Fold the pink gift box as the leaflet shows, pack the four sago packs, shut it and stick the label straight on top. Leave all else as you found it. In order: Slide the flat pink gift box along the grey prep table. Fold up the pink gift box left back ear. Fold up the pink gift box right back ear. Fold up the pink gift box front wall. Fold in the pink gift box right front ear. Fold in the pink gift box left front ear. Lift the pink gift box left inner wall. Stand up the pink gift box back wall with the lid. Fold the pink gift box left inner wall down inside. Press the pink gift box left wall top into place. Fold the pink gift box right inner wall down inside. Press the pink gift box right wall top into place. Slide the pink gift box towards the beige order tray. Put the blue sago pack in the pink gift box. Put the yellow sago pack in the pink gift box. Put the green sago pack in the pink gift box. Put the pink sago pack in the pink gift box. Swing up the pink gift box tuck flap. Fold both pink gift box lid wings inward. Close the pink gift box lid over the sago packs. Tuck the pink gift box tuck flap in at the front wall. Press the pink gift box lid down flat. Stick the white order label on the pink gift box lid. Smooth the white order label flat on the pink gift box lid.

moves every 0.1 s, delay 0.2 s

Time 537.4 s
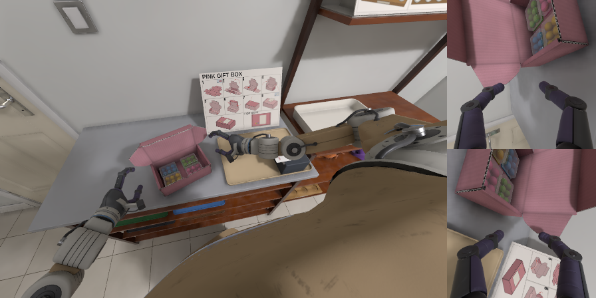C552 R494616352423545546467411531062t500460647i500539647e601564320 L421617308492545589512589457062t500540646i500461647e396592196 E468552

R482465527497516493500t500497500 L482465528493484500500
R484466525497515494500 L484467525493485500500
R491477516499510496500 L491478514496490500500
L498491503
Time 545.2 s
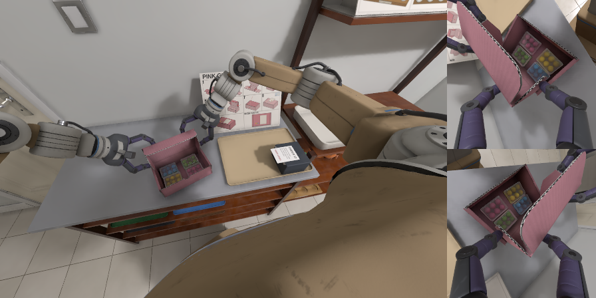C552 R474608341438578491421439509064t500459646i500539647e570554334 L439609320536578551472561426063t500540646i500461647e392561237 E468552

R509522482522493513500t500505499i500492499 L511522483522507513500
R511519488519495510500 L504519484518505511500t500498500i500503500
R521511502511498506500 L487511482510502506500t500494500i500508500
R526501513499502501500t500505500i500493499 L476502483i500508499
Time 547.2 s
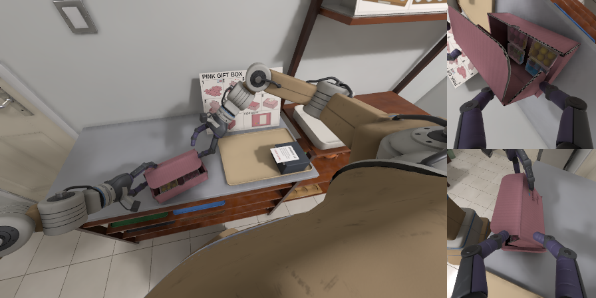C552 R471605326437571468448491585037t500472646i500525646e567559334 L436618309528565571451573452063t500540646i500460647e385575214 E468552

R456499472
R462499476501500501500
R479499486 Li500502499
Lt500498500
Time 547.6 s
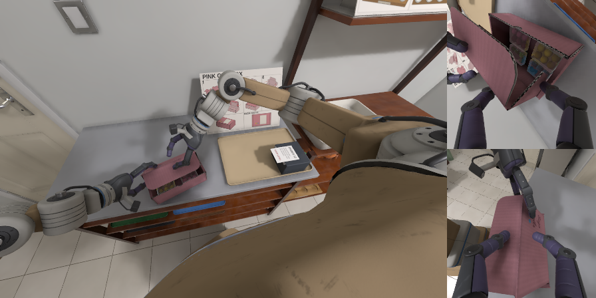C552 R452605314437571469447491585039t500472647i500527646e550561332 L437618309528565571451573452063t500540646i500461647e385575214 E468552

R502498499t500500499 Li500503499
hold
hold
hold
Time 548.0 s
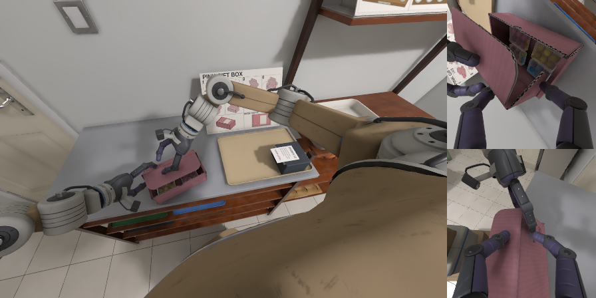C552 R451605313436571469448490585039t500472646i500527646e549561332 L436618309528565571451573452062t500540646i500461647e385575214 E468552

R502499500
hold
hold
R506504494492502495500t500498501i500503501 Lt500498500
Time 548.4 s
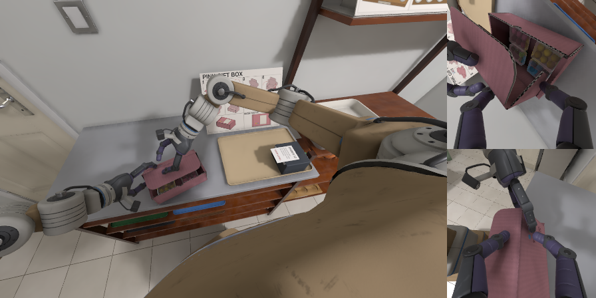C552 R451605313436571469448490585039t500472646i500527646e549562332 L437618309528565571451573452062t500540646i500461646e385575214 E468552

R510508490485503491500e494498500 L498498499i500503500
R507506492490501493500t500497500i500502500 L487494496501503502500t500495499i500508499
R503501497497500498500t500498500 L476490494501508504500t500490499i500514498
Rt500499500 L474491501502518508500t500483497i500524495
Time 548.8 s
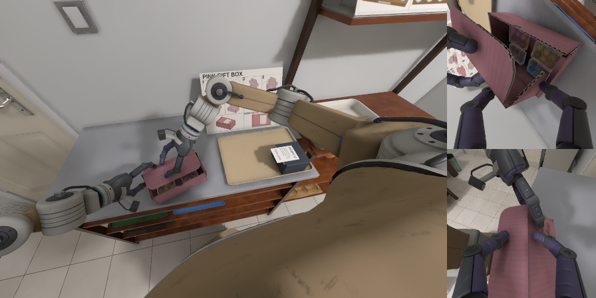C552 R454607311441571461450506586044t500470646i500530647e548561332 L434617309528565571450573453058t500538646i500464646e384573212 E468552

Rt500501500 L478496511503527511500t500482496i500525494
L479498517504531513500t500500501i500499502
Rt500505499i500493499 L482500519504530513500t500505503i500491504
Rt500506498i500491498 L492507528503523510500i500487504
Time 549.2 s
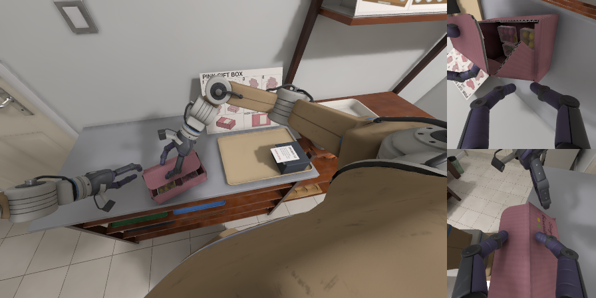C552 R454607311441571461450507586046t500469646i500531646e548561332 L423615314544568559424563484024t500524644i500483644e381565217 E468552

L502516537501514507500t500501501
Rt500502500i500494499 L509523540500506504500
Rt500500501i500498500 L515528538
R501499498t500498501i500501501 L521533528
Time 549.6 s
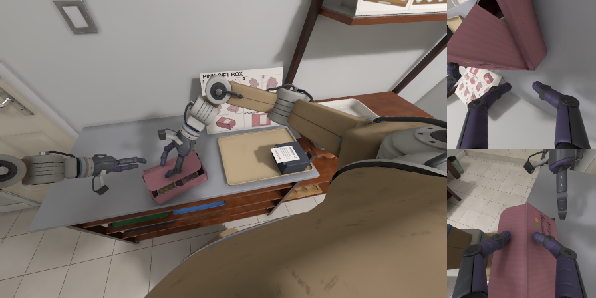C552 R454607310442571460450507586036t500473645i500526646e548561331 L424624329550570551418557500037t500527646i500473646e392559237 E468552

L523535519
Rt500498500i500502500 L515522509
Rt500498500i500502500
hold
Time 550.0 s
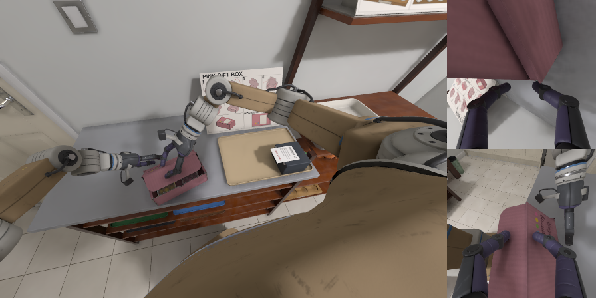C552 R454607310441571460450507586039t500472646i500528646e548561331 L430635337549571551418557500037t500527646i500473646e410561251 E468552

hold
hold
hold
L502498496
L503498495
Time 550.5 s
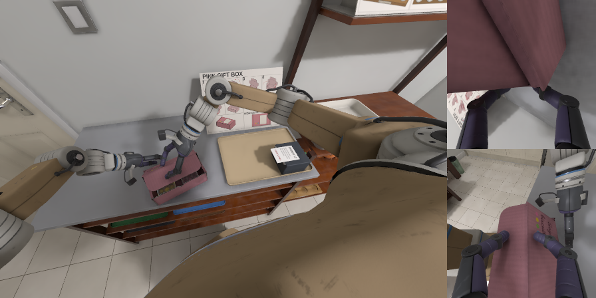C552 R454607310442571460450507586042t500470646i500529646e548561331 L430636337548571551418557499037t500527646i500473646e411562251 E468552

hold
L501498496
L501497496501500500500
hold
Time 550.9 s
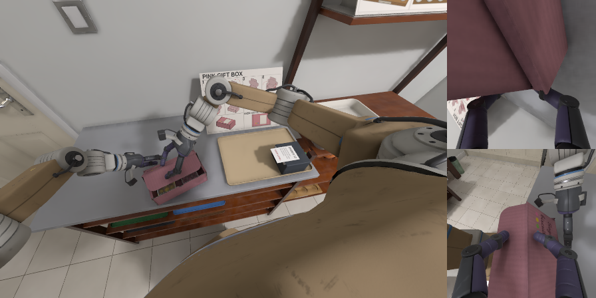C552 R454607310442571460450507586042t500470646i500529646e548561331 L431636337548571551417556499037t500527646i500473646e409562250 E468552

R501499499500500499500 L502499496
R501501498499499499500 L504501492
R501503497 L505500489500499500500
R501505497506500503500t500502500i500499500 L503499491
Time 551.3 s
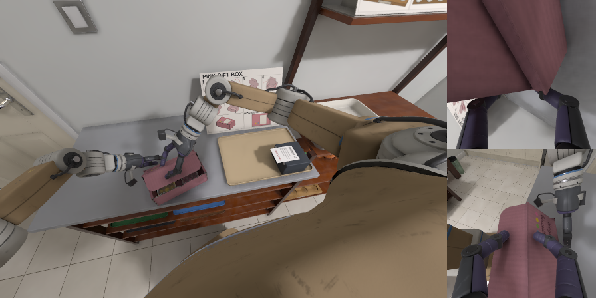C552 R454607310442571460450507586042t500470646i500529646e547561331 L431636336548571552417556500037t500527646i500473646e407564248 E468552

R501506499512500507500t500503500i500497500
R500508501514500509500i500496500
R499510503513500507500
R497514506509500505500i500499500
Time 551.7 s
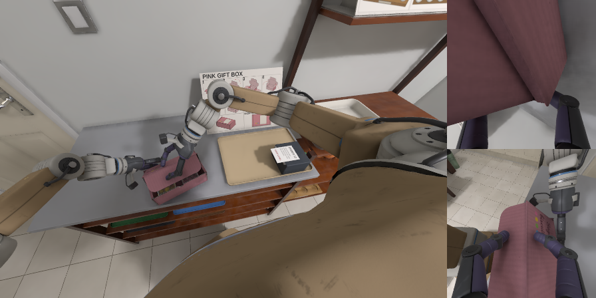C552 R454610311436571469449491586040t500471646i500528646e552565331 L432637334548571552417556499037t500527646i500473646e404565245 E468552

R496518506506500504500t500501500 Li500500501
R499519502508500504500i500501500
R502520497510501505500
R504520494508501505500
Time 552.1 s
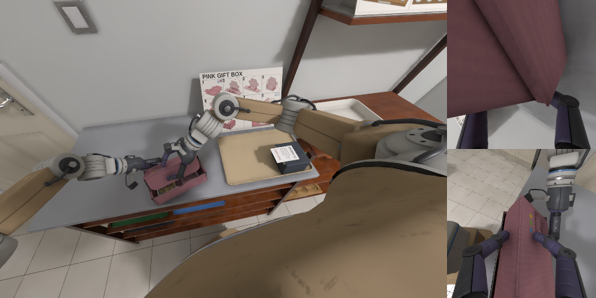C552 R452617313432569477450478583041t500470646i500527646e555570329 L432637334548571552418557499037t500527646i500473647e404565246 E468552

R505517493507501504500t500502500
R506509490509500505500t500501500
R507502488511500506500t500499500i500499500
R508498487511500506500t500497499i500499499
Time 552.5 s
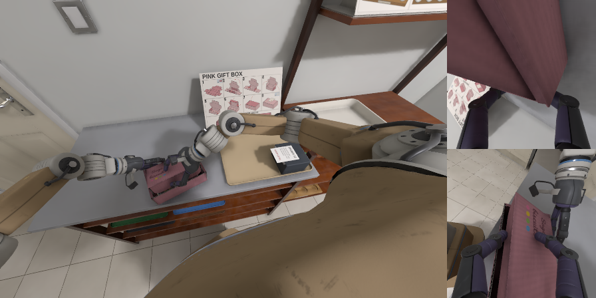C552 R454623311427567485452465581048t500468647i500533647e561576325 L432636334548571552418557499037t500527646i500474647e404565246 E468552

R508496486512500507500t500498500 Li500500499
R508495486512500508500t500496500i500503500e517510490
R507495488511501507500t500498500
R504497493i500503501
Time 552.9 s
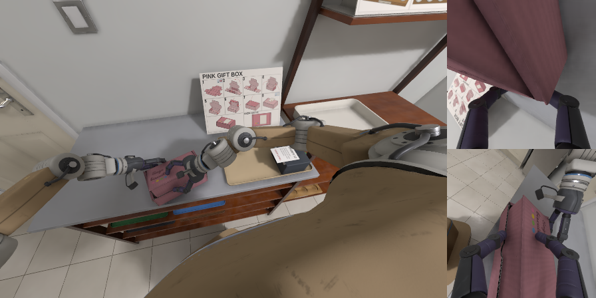C552 R457622305420560498457445572050t500465646i500532646e569581321 L432637334548571552417556499037t500527646i500474646e404565245 E468552

R501499497
Ri500501500
Ri500501500
hold
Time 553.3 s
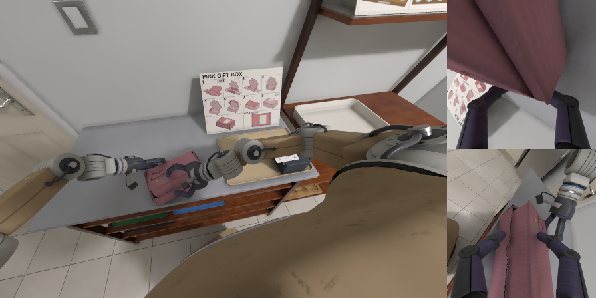C552 R458622304418557501459440569055t500464646i500535647e571583319 L432637334548571552417556499037t500527646i500474646e404565246 E468552

hold
L500498499
R500498498
hold
hold
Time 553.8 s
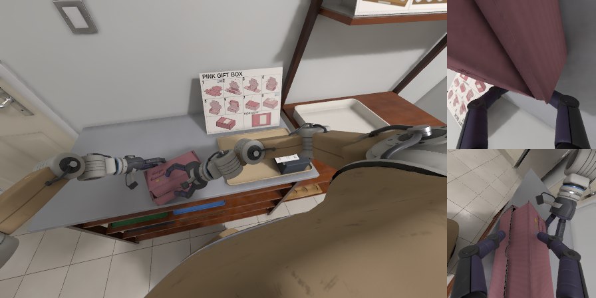C552 R458622304418557501459440569055t500464646i500536647e571583319 L432637334548571552418557499037t500527646i500474646e405565246 E468552

R501507498499500499500
R501515498498500498500
R501517497497500498500
R501519497497500498500
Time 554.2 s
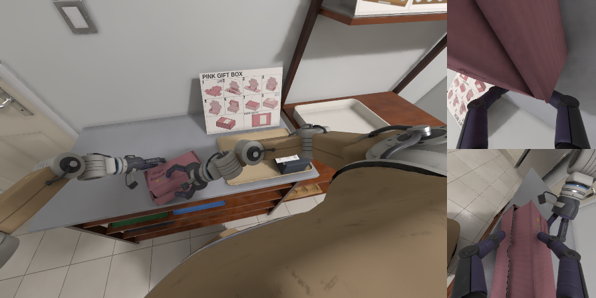C552 R458626303419558500458442570057t500464646i500537647e570584319 L432637334548571552417556499037t500527646i500474646e405565246 E468552

R501519498497500498500i500498500
R501517498497500498500
R501511498
R501504498499500499500i500497500
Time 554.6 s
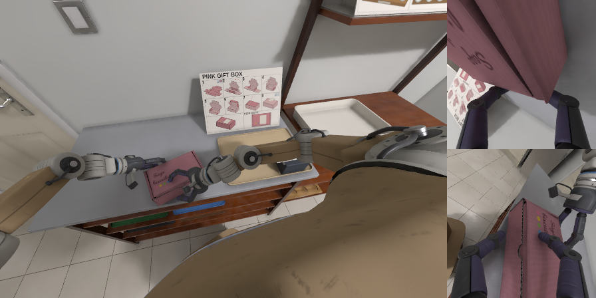C552 R458633302420560497457446573057t500464646i500538647e570586317 L432637334548571552417556499037t500527646i500474646e405565246 E468552

Ri500496500
Ri500495500
R501497499i500494500 L498496497
R501482500 L487483490
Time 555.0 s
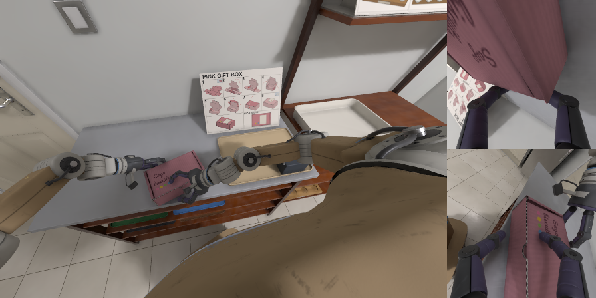C552 R458633302420560497457447573058t500464646i500539647e570586316 L432637334548571552417556499037t500527646i500474646e405565246 E468552

R502466500t500501500i500497500 L476469482
R513466503t500507499i500493499e508479516 L473463476500499499500
R526474508t500505500i500495500 L476464471499497499500t500499500
R534480512t500505500 L486469465495490496500t500495499i500505499e469495464
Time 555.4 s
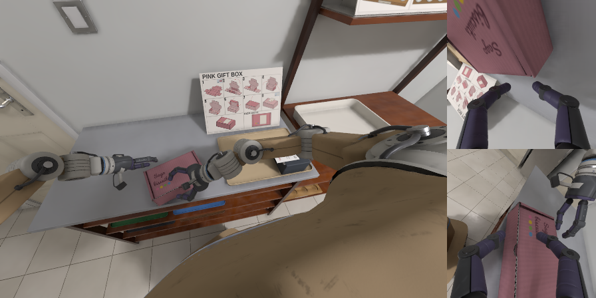C552 R461623303420561497457447573051t500466646i500533647e572581321 L423626328547571553417556498037t500527646i500474646e393562237 E468552

R537483513t500505499i500492498 L496477461492482494500t500497500i500503501e474501460
R537484513t500504500i500496500 L502483461491477493500t500494498i500508498
R538485513t500504499i500493499 L505486462491475492500t500498501i500503501
R537486513t500511497i500485496 L506488463491476491500t500495499i500507498
